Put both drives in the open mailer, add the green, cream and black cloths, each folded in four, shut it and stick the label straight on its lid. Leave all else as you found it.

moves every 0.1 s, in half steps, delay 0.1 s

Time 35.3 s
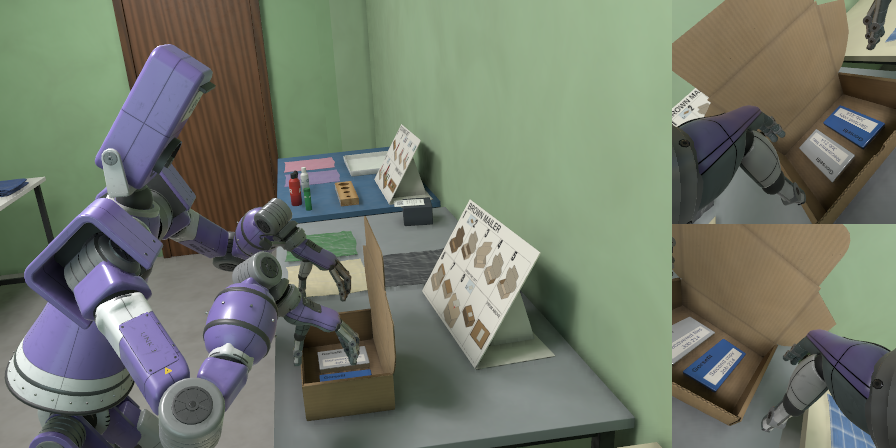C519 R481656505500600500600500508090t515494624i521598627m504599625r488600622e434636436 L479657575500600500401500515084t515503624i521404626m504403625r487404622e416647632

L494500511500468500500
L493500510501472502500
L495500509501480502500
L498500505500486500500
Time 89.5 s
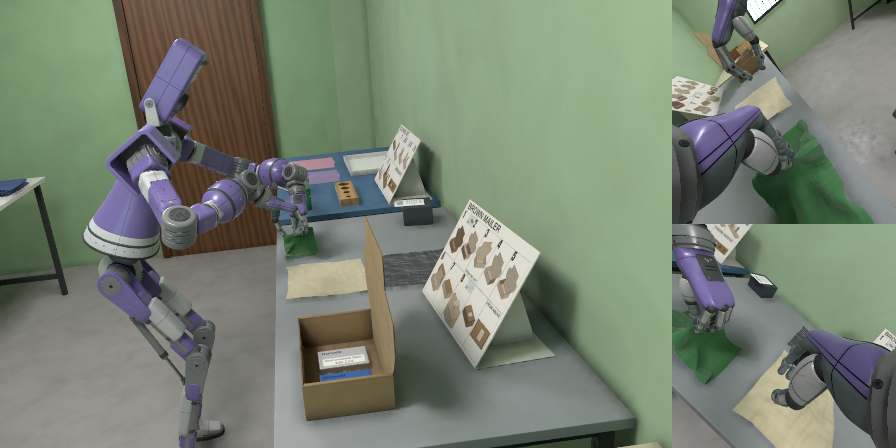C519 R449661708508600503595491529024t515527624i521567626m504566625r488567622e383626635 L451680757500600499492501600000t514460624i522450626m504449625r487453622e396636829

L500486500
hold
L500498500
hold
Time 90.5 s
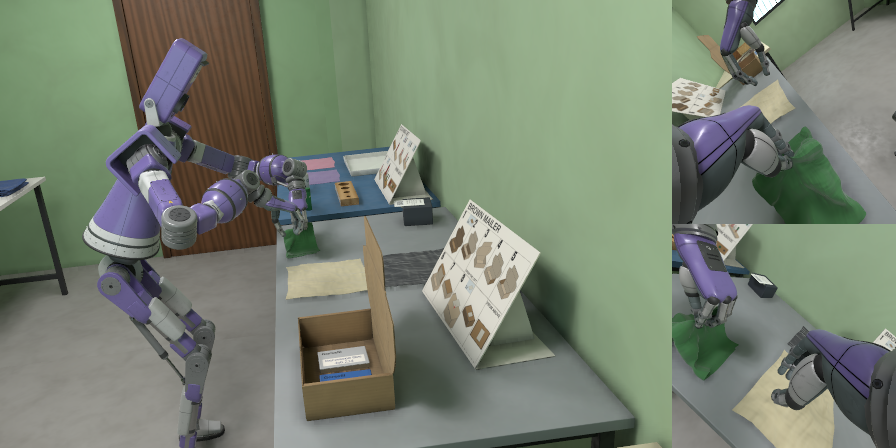C519 R449661708508600503595491529024t515527624i521567626m504566625r488567622e383626635 L451675757500600499492501600000t514460624i522450626m504449625r487453622e397634829

L500466500e508480507
L500462500
L500462500
L500464500
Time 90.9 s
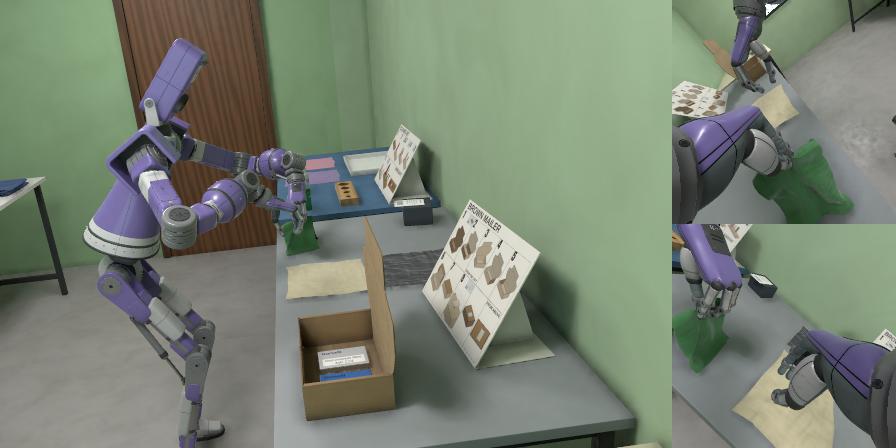C519 R449661708508600503595491529024t515527624i521567626m504566625r488567622e383626635 L451668757500600499492501600000t514460624i522450626m504449625r487453622e398630831

L500464500
L500462500
L500462500
L500466500
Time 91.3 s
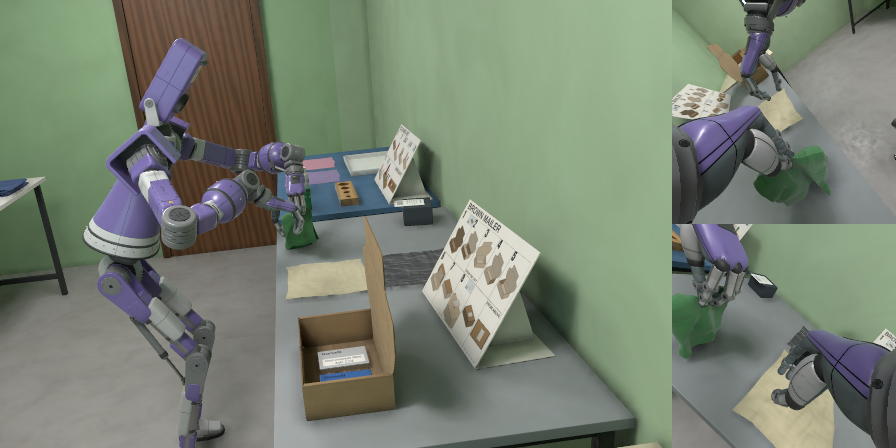C519 R449661708508600503595491529024t515527624i521567626m504566625r488567622e383626635 L451661757500600499492501600000t514460624i522450626m504449625r487453622e399628831

L500472500
L500478500
L500486500
L500492500
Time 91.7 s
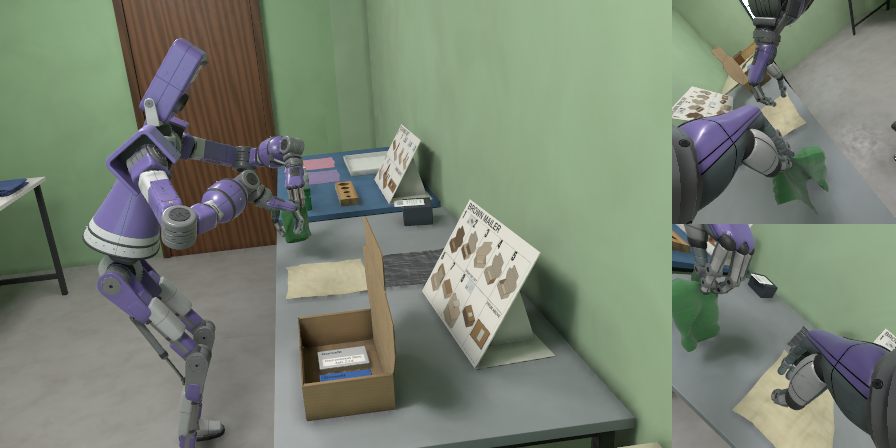C519 R449661708508600503595491529024t515527624i521567626m504566625r488567622e383626635 L451655757500600499492501600000t514460624i522450626m504449625r487453622e401625831

hold
hold
hold
hold
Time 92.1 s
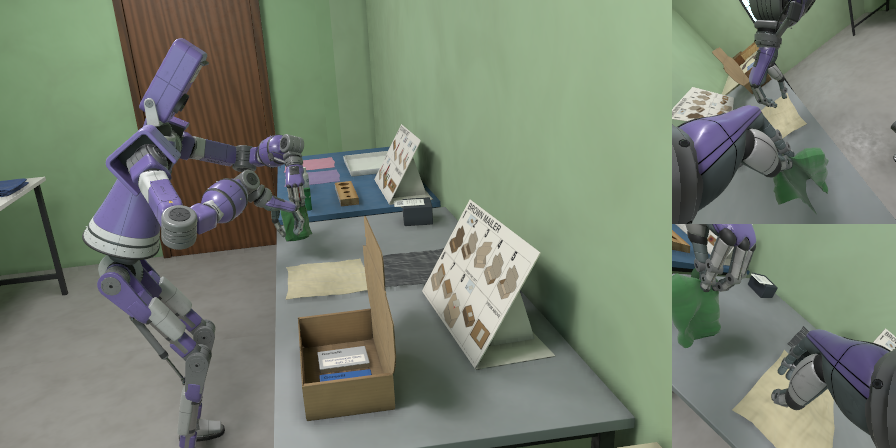C519 R449661708508600503595491529024t515527624i521567626m504566625r488567622e383626635 L451654757500600499492501600000t514460624i522450626m504449625r487453622e401625831

hold
hold
hold
hold
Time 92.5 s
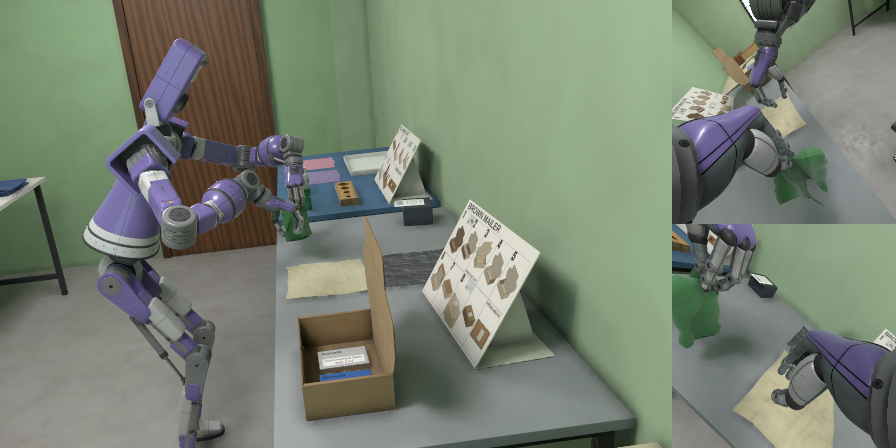C519 R449661708508600503595491529024t515527624i521567626m504566625r488567622e383626635 L451654757500600499492501600000t514460624i522450626m504449625r487453622e401625831

hold
hold
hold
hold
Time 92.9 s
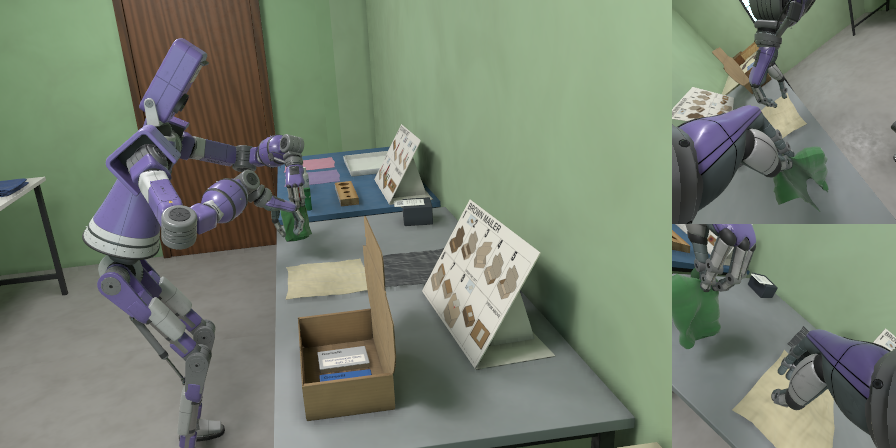C519 R449661708508600503595491529024t515527624i521567626m504566625r488567622e383626635 L451654757500600499492501600000t514460624i522450626m504449625r487453622e401625831

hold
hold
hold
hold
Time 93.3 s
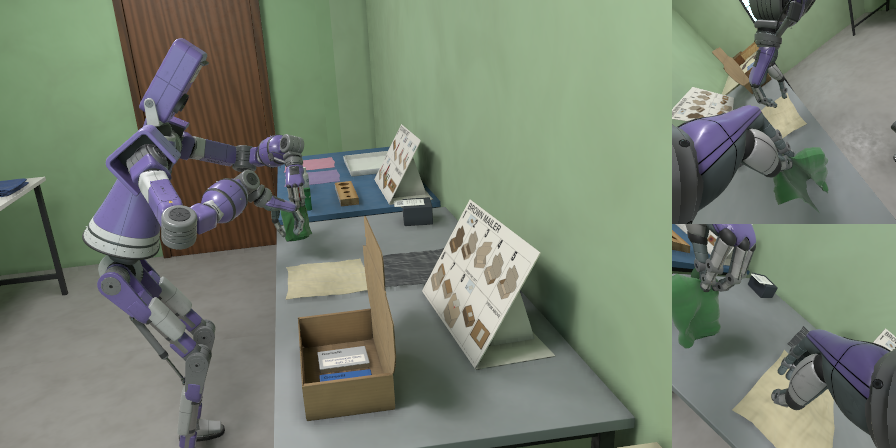C519 R449661708508600503595491529024t515527624i521567626m504566625r488567622e383626635 L451654757500600499492501600000t514460624i522450626m504449625r487453622e401625831

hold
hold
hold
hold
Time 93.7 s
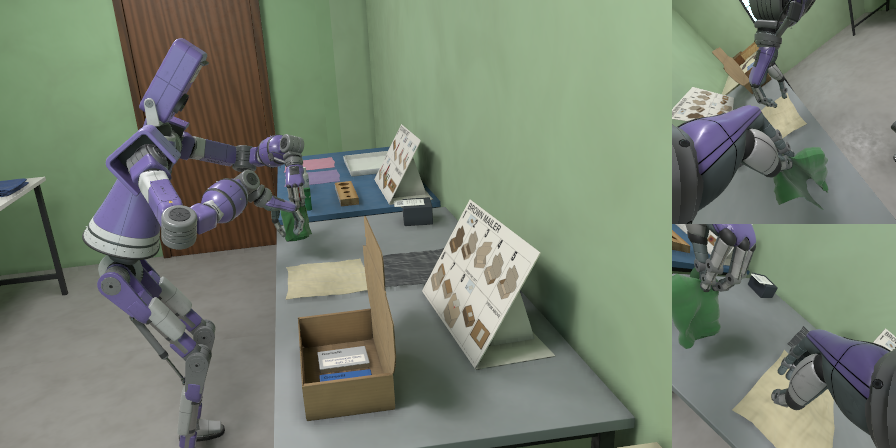C519 R449661708508600503595491529024t515527624i521567626m504566625r488567622e383626635 L451654757500600499492501600000t514460624i522450626m504449625r487453622e401625831

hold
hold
R499498498 L501494502
R498496496 L501486506
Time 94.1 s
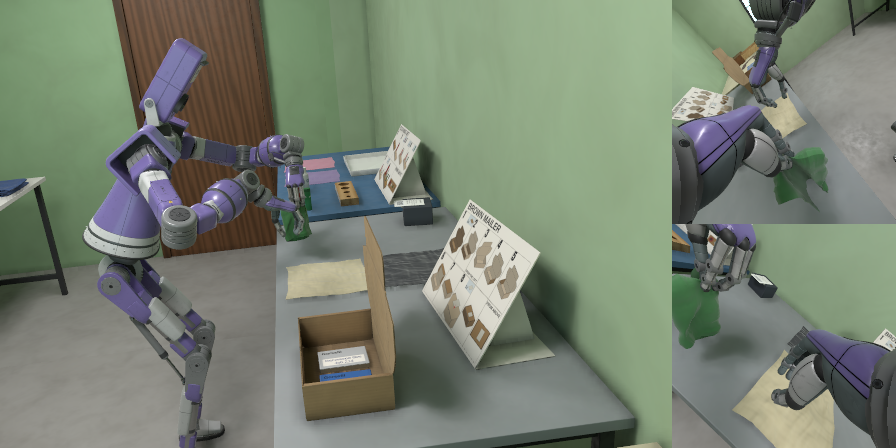C519 R449661708508600503595491529024t515527624i521567626m504566625r488567622e383626635 L451654757500600499492501600000t514460624i522450626m504449625r487453622e401625831

R497492493 L499476512
R495490489 L497470517
R493488485 L497464519
R492486486 L497460519
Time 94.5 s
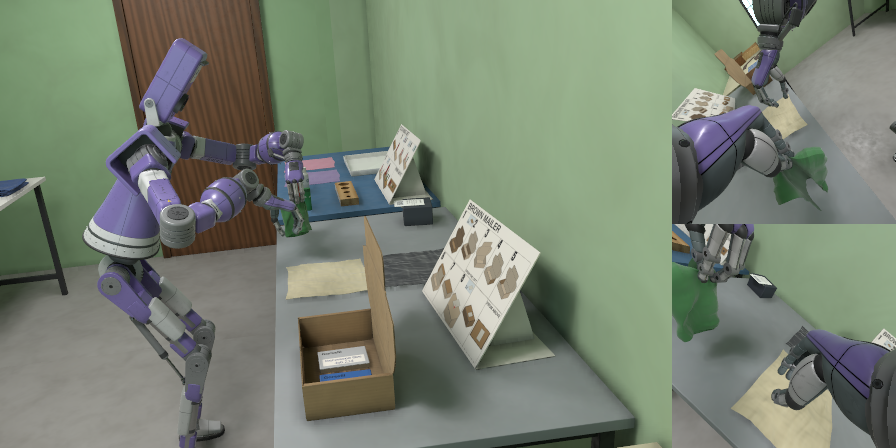C519 R448660707508600503595491529024t515527624i521567626m504566625r488567622e382624634 L451650760500600499492501600000t514460624i522450626m504449625r487453622e401623832

R492486486 L496456521
R493486485 L497456523
R493486485 L496462521
R494488487 L498466516
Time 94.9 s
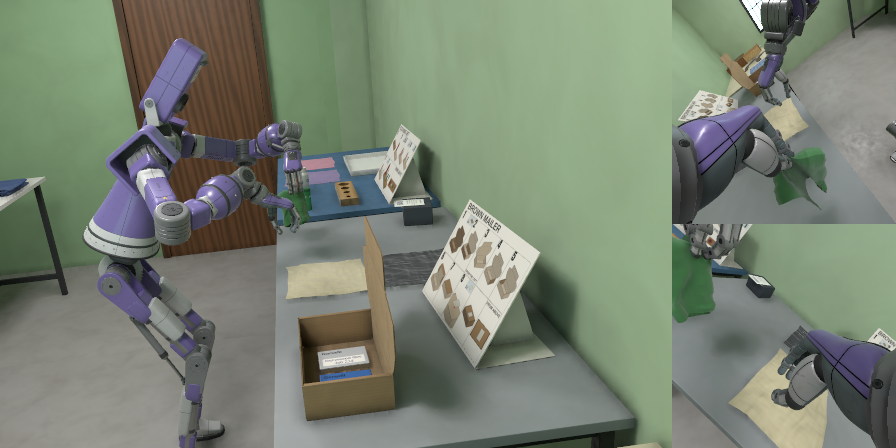C519 R447657704508600503595491529024t515527624i521567626m504566625r488567622e380621631 L450641764500600499492501600000t514460624i522450626m504449625r487453622e401619835

R496492491 L499474512
R497494493 L500482509
L499490507
hold
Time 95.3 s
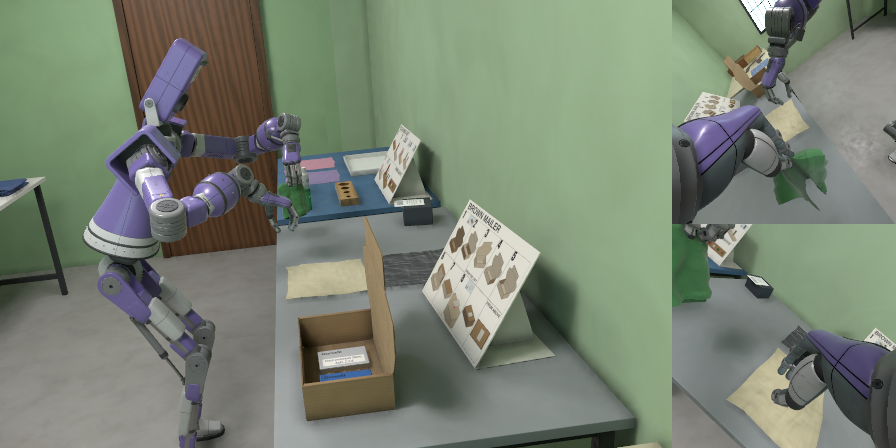C519 R446655701508600503595491529024t515527624i521567626m504566625r488567622e378618629 L450635767500600499492501600000t514460624i522450626m504449625r487453622e401616836

L500500500
hold
hold
hold
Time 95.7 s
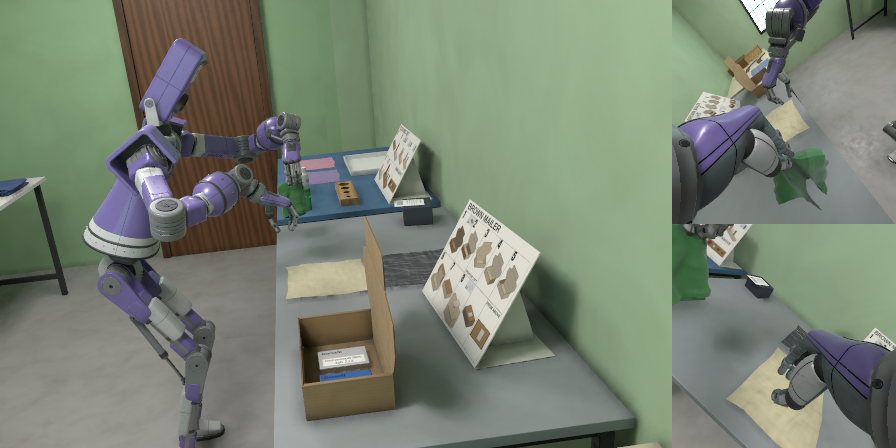C519 R446655701508600503595491529024t515527624i521567626m504566625r488567622e378618629 L450635767500600499492501600000t514460624i522450626m504449625r487453622e401616836

hold
hold
B500498500
B500496500
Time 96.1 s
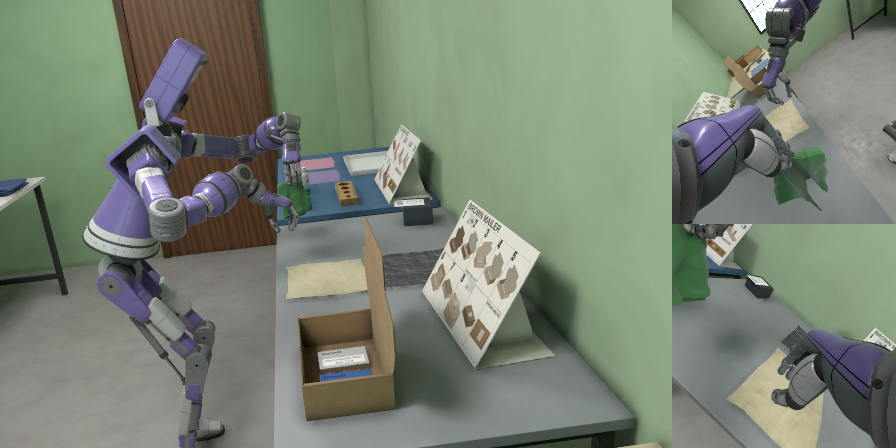C519 R446655701508600503595491529024t515527624i521567626m504566625r488567622e378618629 L450635767500600499492501600000t514460624i522450626m504449625r487453622e401616836

B501494500
B501492500
B501490500
B501488500
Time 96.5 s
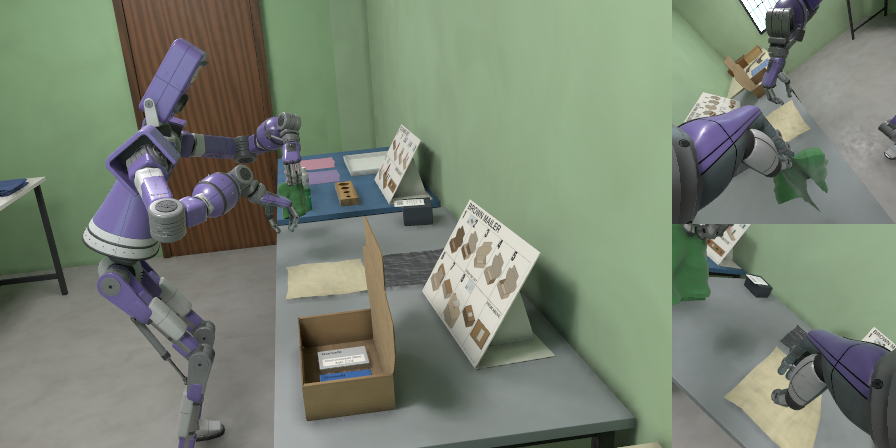C519 R446655699508600503595491529024t515527624i521567626m504566625r488567622e379618626 L451635764500600499492501600000t514460624i522450626m504449625r487453622e402616833

B501486500
B501485499
B501483499
B501481500
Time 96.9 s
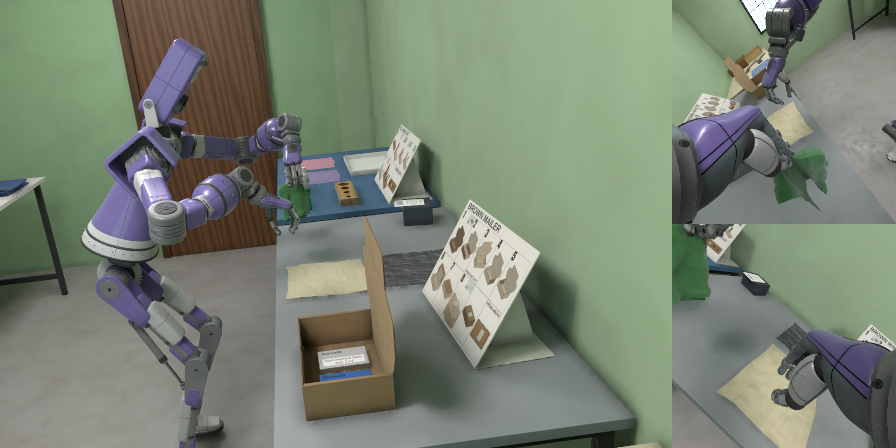C519 R447655694508600503595491529024t515527624i521567626m504566625r488567622e379618622 L451635759500600499492501600000t514460624i522450626m504449625r487453622e402616829

B502479500
B502478500
B502476499
B502474500
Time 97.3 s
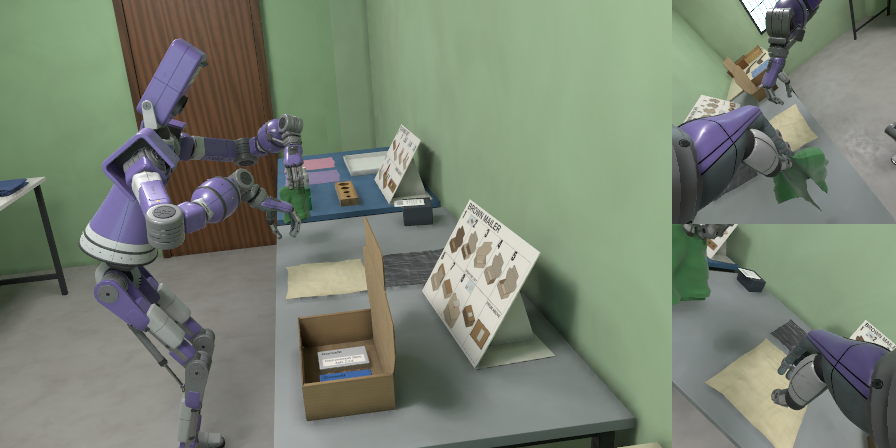C519 R449655684508600503595491529024t515527624i521567626m504566625r488567622e381618611 L453635750500600499492501600000t514460624i522450626m504449625r487453622e404616818

B502472500
B502471500
B502470499
B502469499
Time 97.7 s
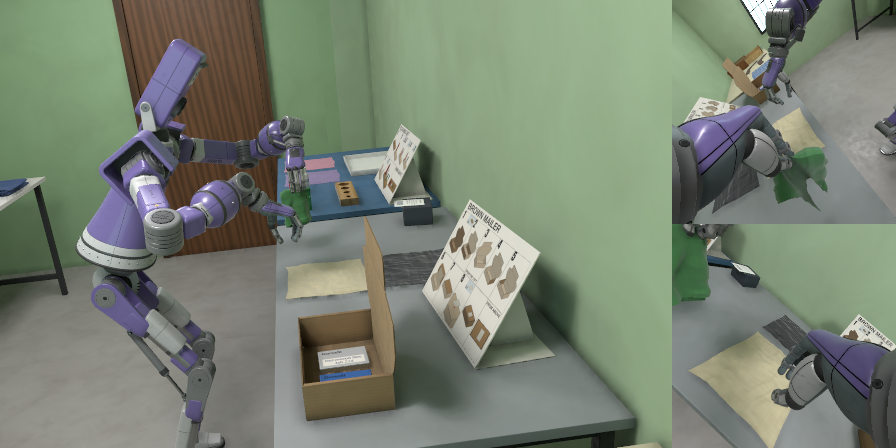C519 R450655674508600503595491528024t515527624i521567626m504566625r488567622e382618602 L455635740500600499492501600000t514460624i522450626m504449625r487453622e406616809

B503467499
B503466500
B503465500
B503464500
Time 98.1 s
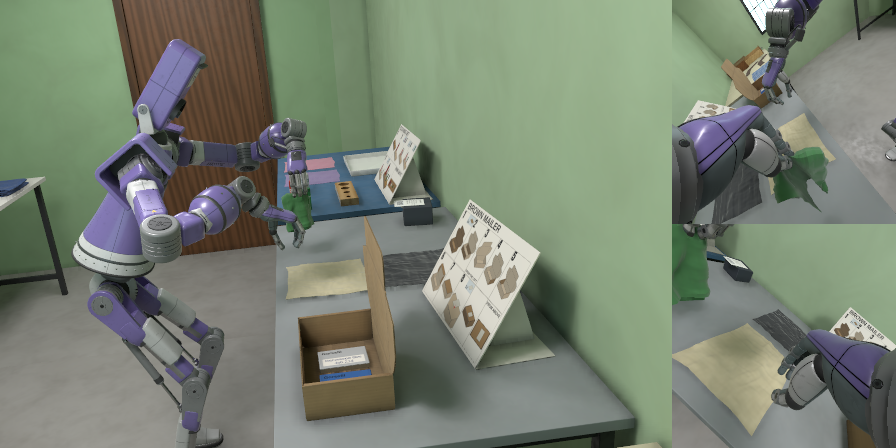C519 R453655659508600503596491528024t515527624i521567626m504566625r488567622e385618585 L458635725500600499492501600000t514460624i522450626m504449625r487453622e409616792

B503463499
B503461499
B503460499
B503460500
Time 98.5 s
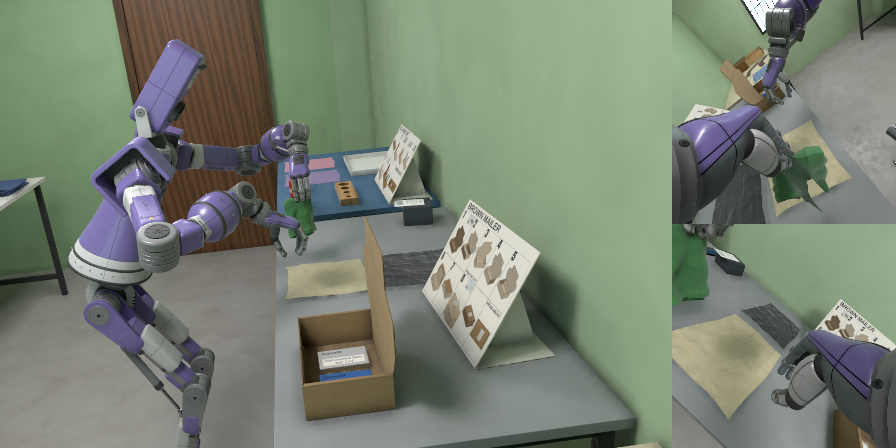C519 R455655646508600503596491528024t515527624i521567626m504566625r488567622e387618574 L460635711500600499493501600000t514460624i522450626m504449625r487453622e411616781

B503460500
B503459499
B503458499
B503458499
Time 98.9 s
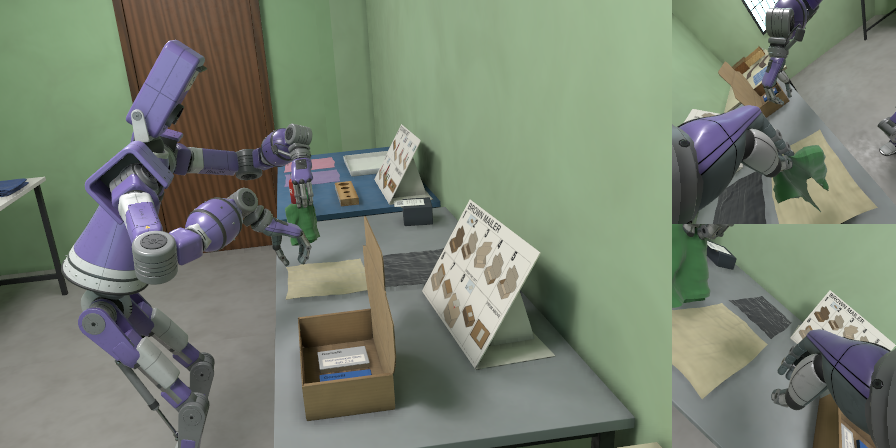C519 R458655627508600503596491528024t515527624i521567626m504566625r488567622e390618553 L463635692500600499493501600000t514460624i522450626m504449625r487453622e415616760

B503457500
B503457499
B504456499
B504457499
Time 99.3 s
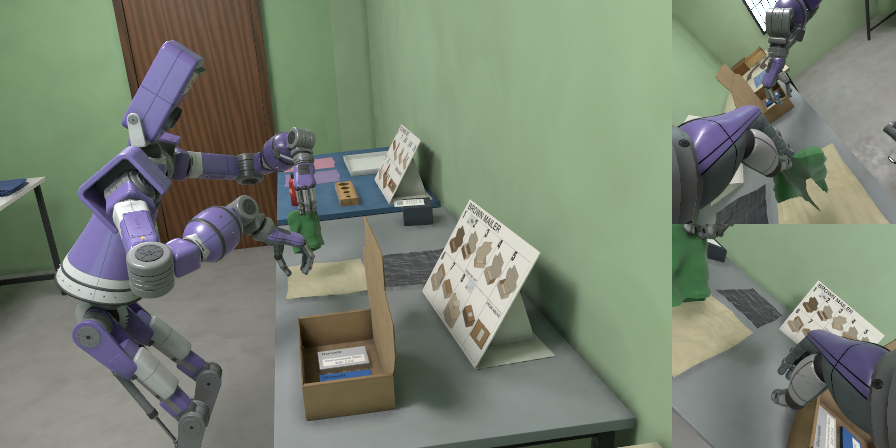C519 R461655611508600503596491528024t515527624i521567626m504566625r488567622e392618540 L466635677500600499493501600000t514460624i522450626m504449625r487453622e417616747

B503457500
B503456500
B503457499
B503456499
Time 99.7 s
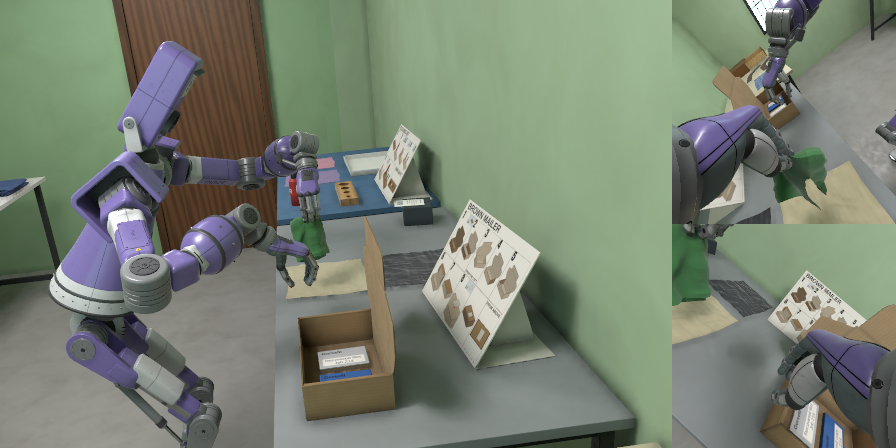C519 R464655591508600503596491528024t515527624i521567626m504566625r488567622e396618518 L469635657500600499493501600000t514460624i522450626m504449625r487453622e421616724

B503457499
B504457500
B504458500
B503459499
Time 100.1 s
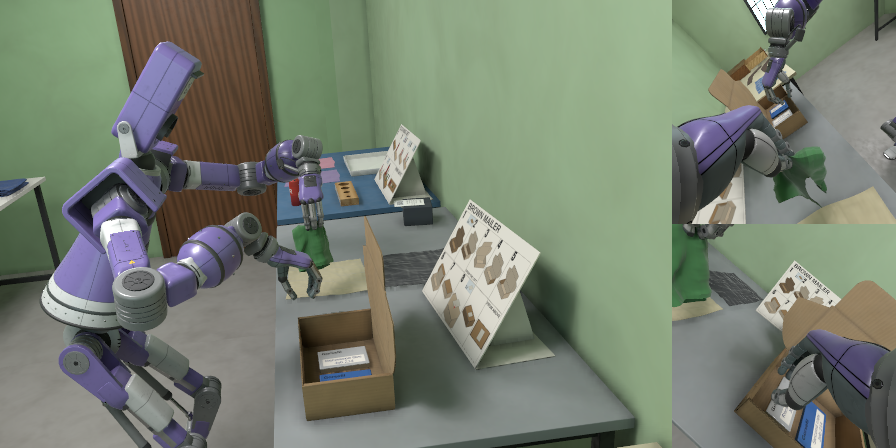C519 R467655574508600503596491527024t515527624i521567626m504566625r488567622e399618500 L472635639500600499493501600000t514460624i522450626m504449625r487453622e424616707

B503460499
B503460499
B503462500
B503463500
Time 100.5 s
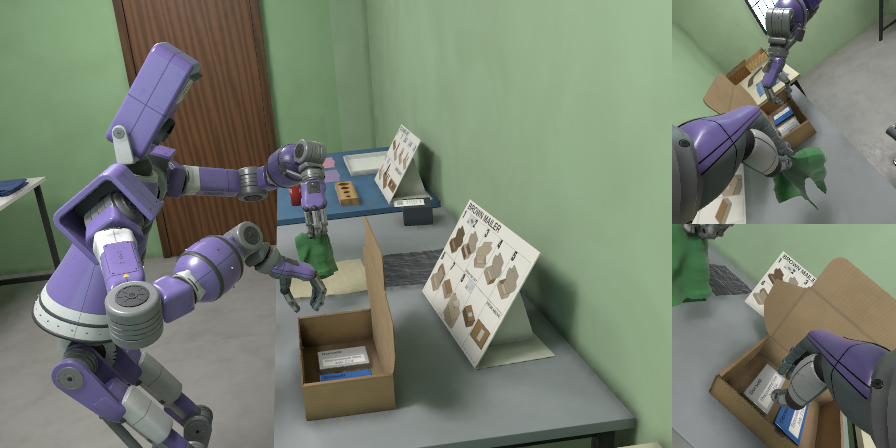C519 R469655559508600503596491527024t515527624i521567626m504566625r488567622e400618488 L474635624500600499493501600000t514460624i522450626m504449625r487453622e426616694

B503463500
B503464499
B502465499
B502467499
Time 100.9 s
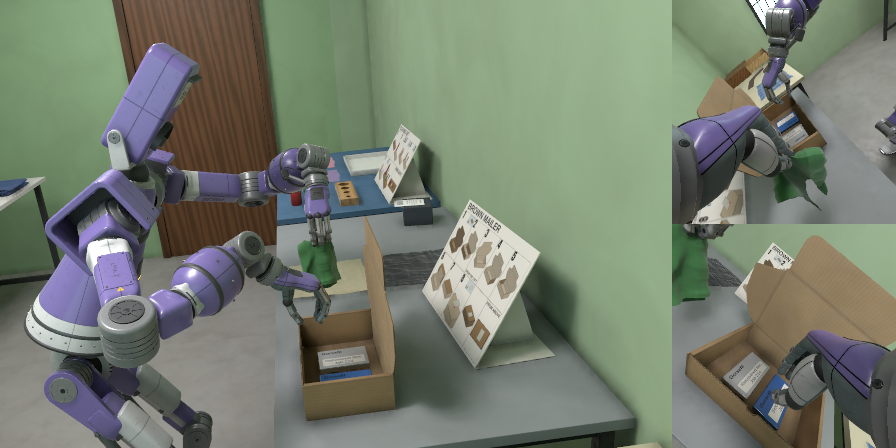C519 R472655544508600503596491527024t515527624i521567626m504566625r488567622e403618473 L477635609500600499494501600000t514460624i522450626m504449625r487453622e429616679

B502468500
B503469500
B503471500
B502472499
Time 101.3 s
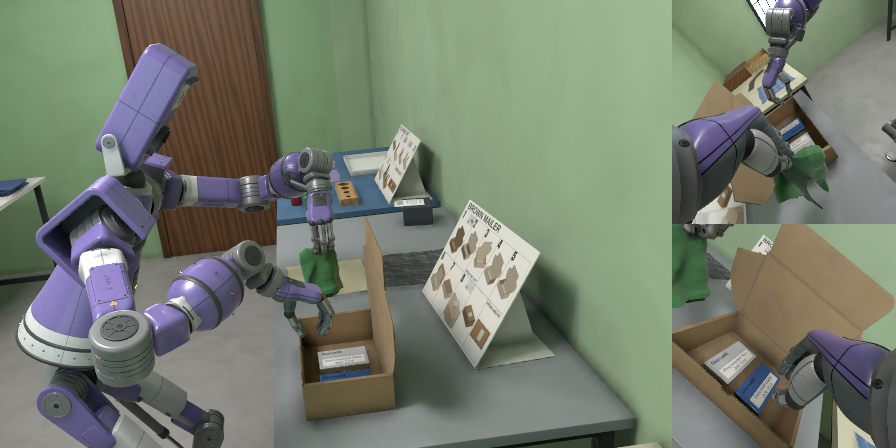C519 R474655530508600503596491527024t515527624i521567626m504566625r488567622e404618459 L479635596500600499494501600000t514460624i522450626m504449625r487453622e431616666

B502474499
B502475499
B502477500
B501478500
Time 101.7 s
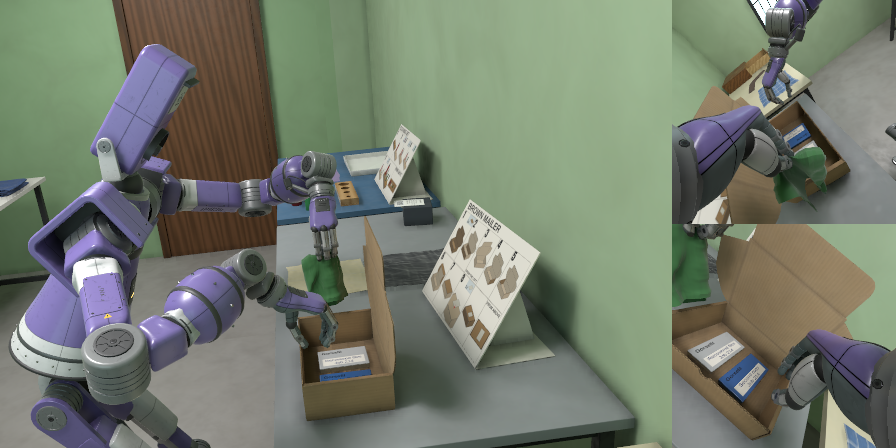C519 R475655519508600503596491527024t515527624i521567626m504566625r488567622e406618448 L481635584500600499494501600000t514460624i522450626m504449625r487453622e433616655

B501480500
B501482500
B502484500
B502486500
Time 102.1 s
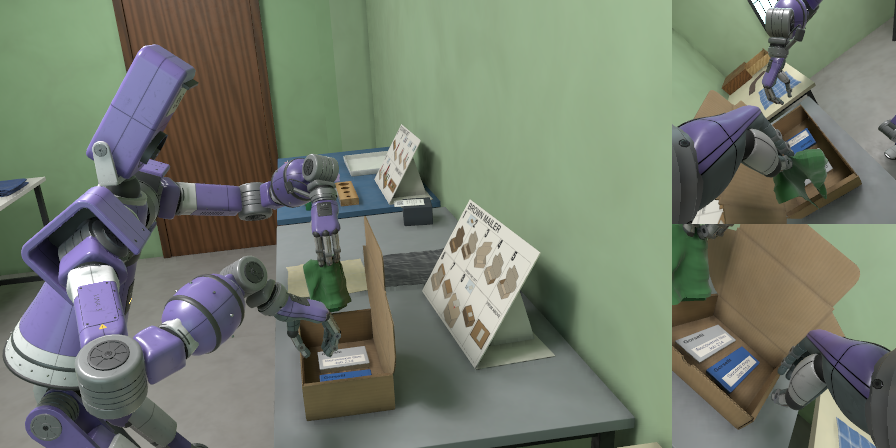C519 R476655511508600503596491527024t515527624i521567626m504566625r488567622e407618440 L482635576500600499494501600000t514460624i522450626m504449625r487453622e434616647

B501487500
B500489499
B500491499
B501494500
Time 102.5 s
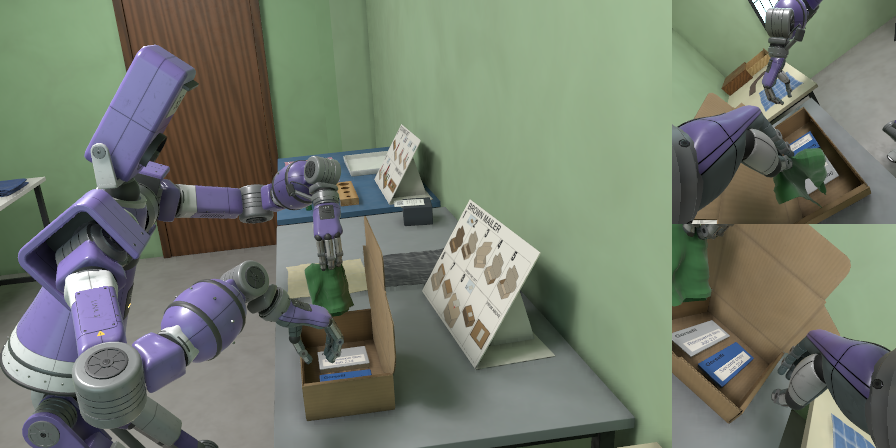C519 R477655505508600503596491527024t515527624i521567626m504566625r488567622e408618434 L483635570500600499494501600000t514460624i522450626m504449625r487453622e435616640

B501496500
B500497500
hold
hold
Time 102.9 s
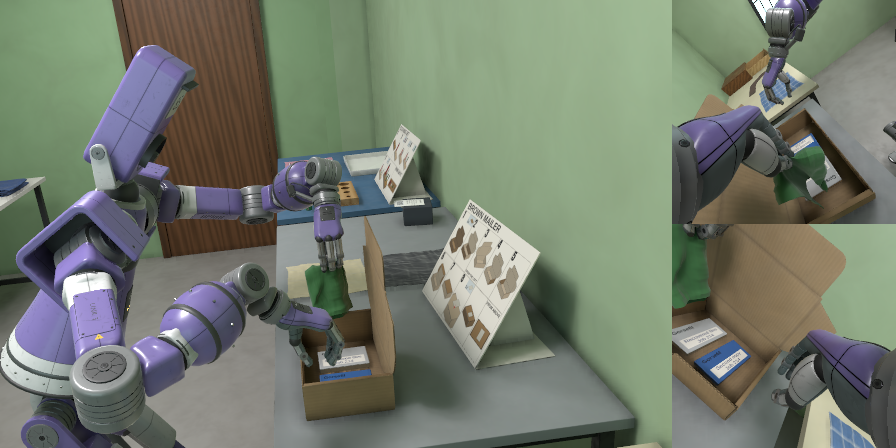C519 R478655503508600503596491527024t515527624i521567626m504566625r488567622e408618432 L483635569500600499494501600000t514460624i522450626m504449625r487453622e436616639

hold
hold
hold
hold
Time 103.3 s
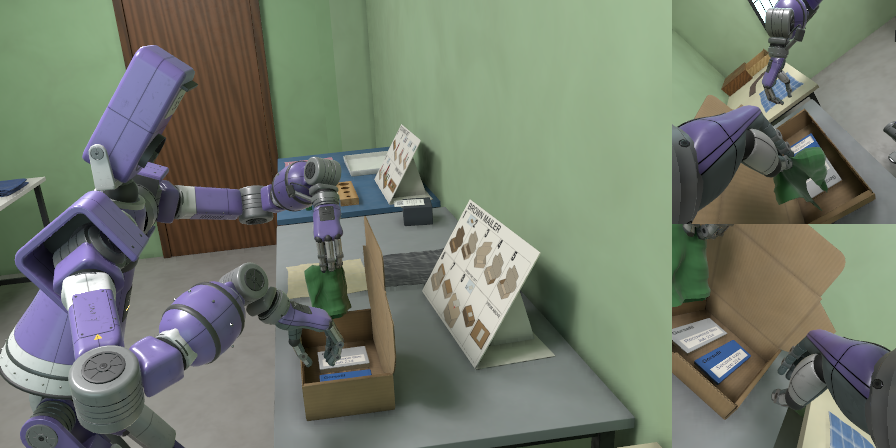C519 R478655503508600503596491527024t515527624i521567626m504566625r488567622e408618432 L483635569500600499494501600000t514460624i522450626m504449625r487453622e436616639

hold
hold
hold
hold
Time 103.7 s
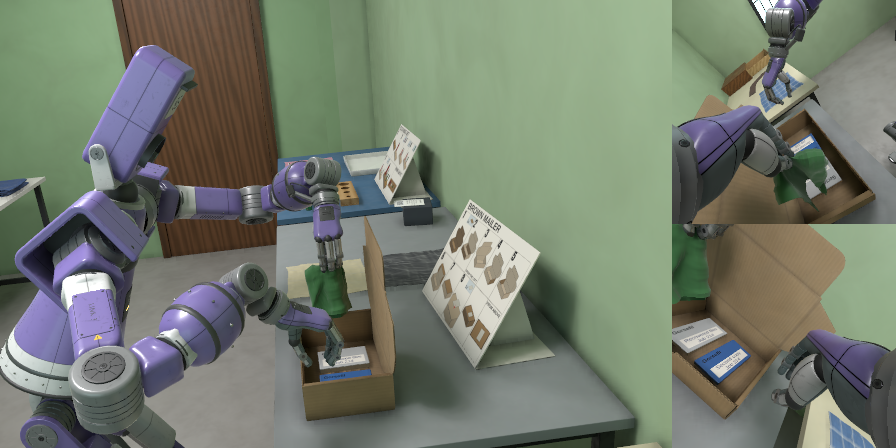C519 R478655503508600503596491527024t515527624i521567626m504566625r488567622e408618432 L483635568500600499494501600000t514460624i522450626m504449625r487453622e436616639

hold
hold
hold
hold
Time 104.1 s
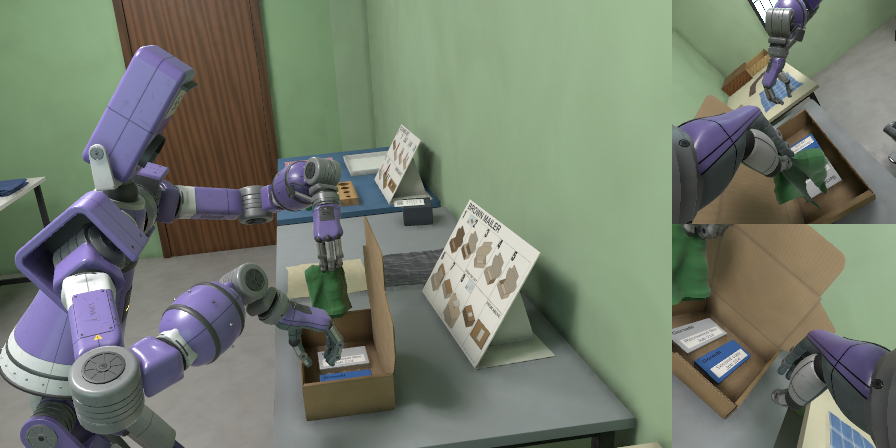C519 R478655503508600503596491527024t515527624i521567626m504566625r488567622e408618432 L483635568500600499494501600000t514460624i522450626m504449625r487453622e436616639

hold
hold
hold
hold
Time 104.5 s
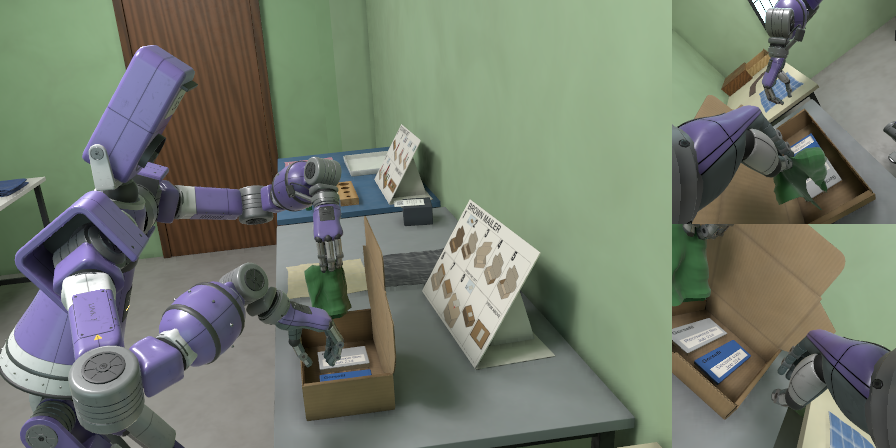C519 R478655503508600503596491527024t515527624i521567626m504566625r488567622e408618432 L483635568500600499494501600000t514460624i522450626m504449625r487453622e436616639

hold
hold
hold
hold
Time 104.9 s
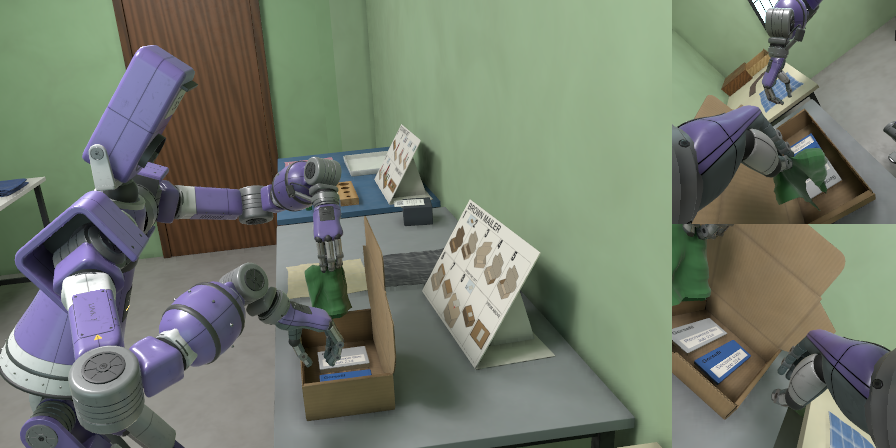C519 R478655503508600503596491527024t515527624i521567626m504566625r488567622e408618432 L483635568500600499494501600000t514460624i522450626m504449625r487453622e436616639

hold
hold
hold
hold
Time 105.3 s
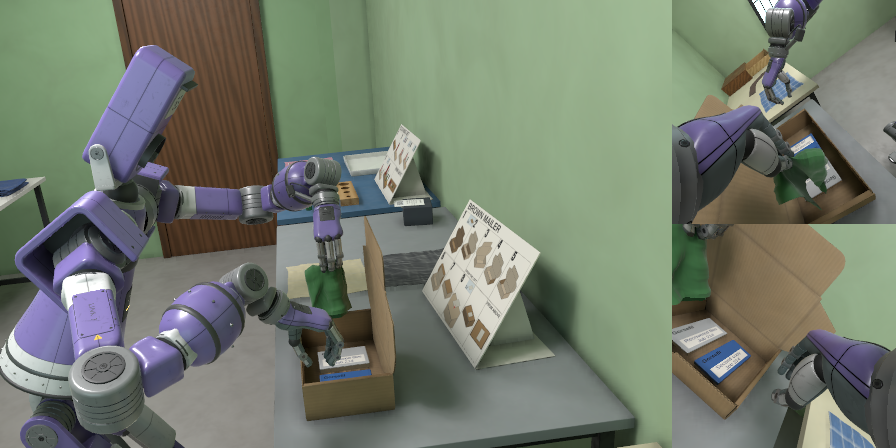C519 R478655503508600503596491527024t515527624i521567626m504566625r488567622e408618432 L483635568500600499494501600000t514460624i522450626m504449625r487453622e436616639

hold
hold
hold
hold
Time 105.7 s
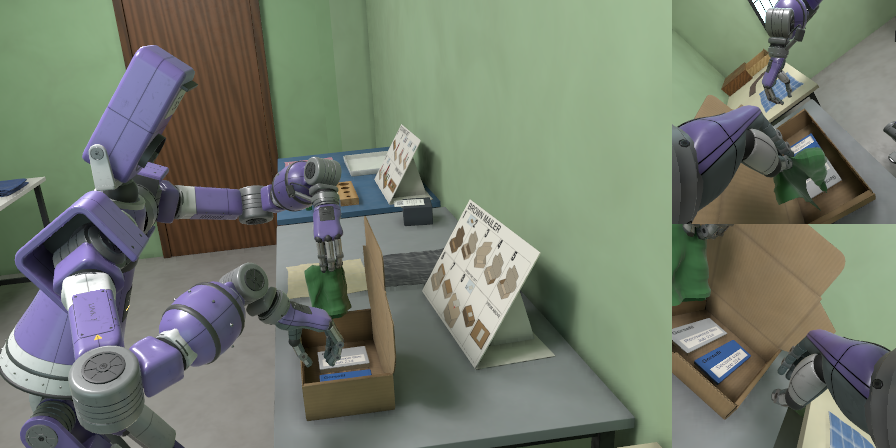C519 R478655503508600503596491527024t515527624i521567626m504566625r488567622e408618432 L483635568500600499494501600000t514460624i522450626m504449625r487453622e436616639

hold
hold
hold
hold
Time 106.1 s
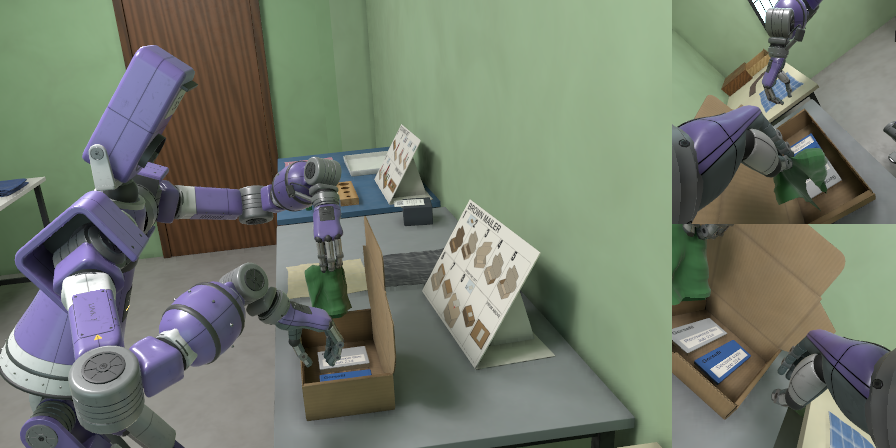C519 R478655503508600503596491527024t515527624i521567626m504566625r488567622e408618432 L483635568500600499494501600000t514460624i522450626m504449625r487453622e436616639

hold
L504504498
L506510495
L509516491
L511522491502498499500
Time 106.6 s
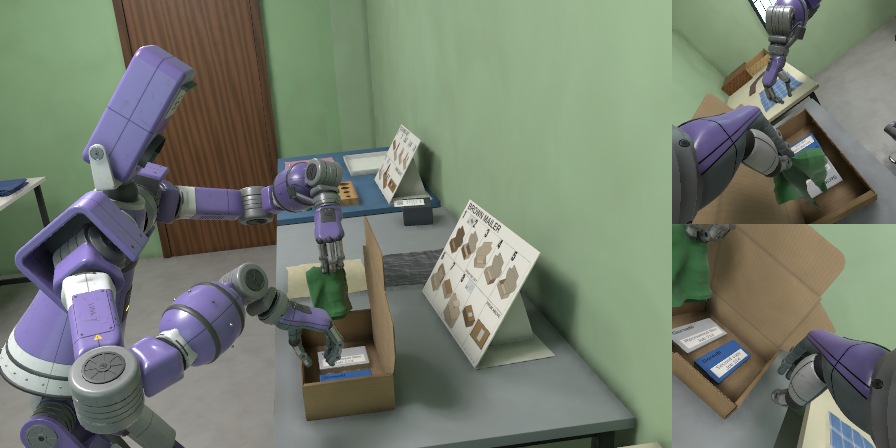C519 R478655503508600503596491527024t515527624i521567626m504566625r488567622e408618432 L484637568500600499494501600000t514460624i522450626m504449625r487453622e436617638

L513528490
L515532489502498499500
L511534491500498500500
L506534495
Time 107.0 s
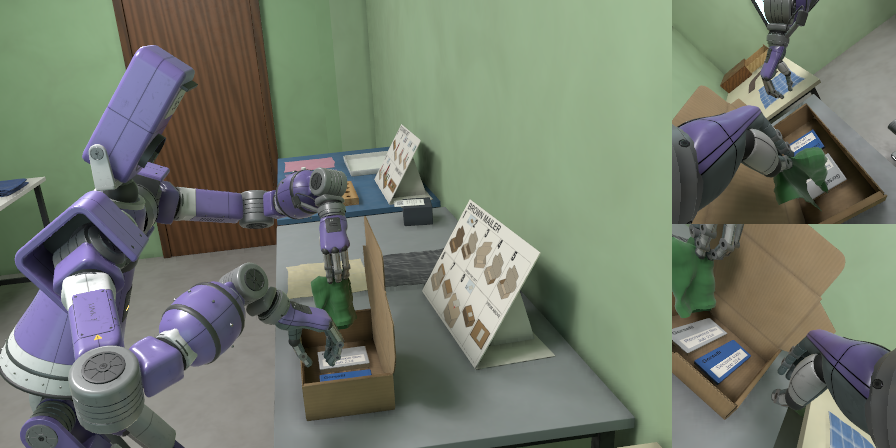C519 R478655503508600503596491527024t515527624i521567626m504566625r488567622e408618432 L487643566500600500492500600000t514460624i522450626m504449625r487453622e436619636

L503536497500498500500
L501538497
L499540498
L499538498
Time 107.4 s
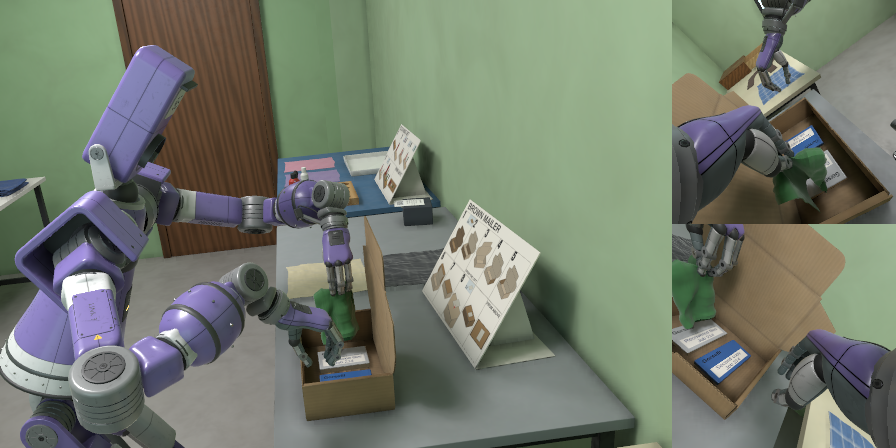C519 R478655503508600503596491527024t515527624i521567626m504566625r488567622e408618432 L487650565500600500492500600000t514460624i522450626m504449625r487453622e436622635

L499536498
L501536497
L501534493
L501532487
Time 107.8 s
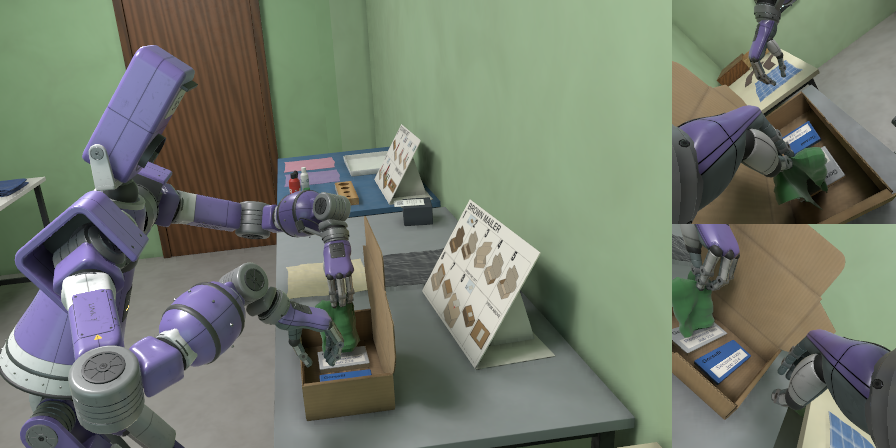C519 R478655503508600503596491527024t515527624i521567626m504566625r488567622e408618432 L487658564500600500492500600000t514460624i522450626m504449625r487453622e434626635

L502530479
L502530475
L501528473
L503526472
